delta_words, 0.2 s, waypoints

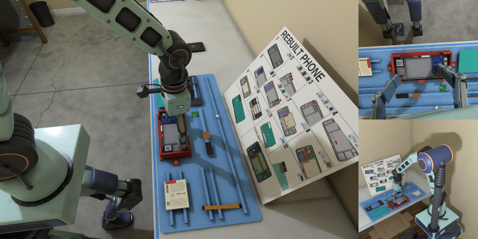R -28 536 397, -2 100 -1, -31 0 95, 112. Camera 578, -2 78 63, 100 3 0

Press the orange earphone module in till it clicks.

R down 7 tipaway 0
